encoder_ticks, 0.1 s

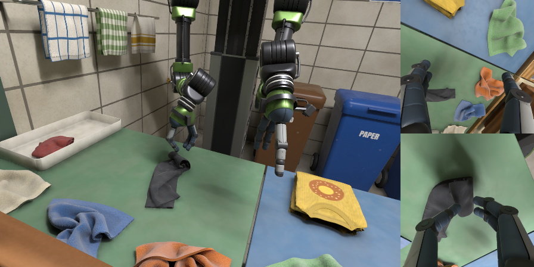R joints -35 4 105 -36 -94 -116, 460 -25 880, -3 2 -100, -81 59 4, 22, tips 0 -20 146, 12 19 147, -12 19 146. L joints 2 16 111 -14 -81 -165, 614 270 1012, 13 5 -99, 93 34 14, 126, tips 0 75 145, 12 -74 147, -12 -74 147. Torso joints 656. Base. Camera 1111 264 1273, -86 -29 -43, -36 93 8
1646,2097,3247,1642,973,724,22,0,-20,146,12,19,147,-12,19,146,2068,2232,3309,1889,1129,169,126,0,75,145,12,-74,147,-12,-74,147,656,0,0,2048

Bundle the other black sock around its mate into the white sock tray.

1624,2090,3249,1611,974,740,22,0,-19,146,12,19,147,-12,19,146,2068,2232,3308,1889,1129,169,126,0,75,145,12,-74,147,-12,-74,147,656,0,0,2048
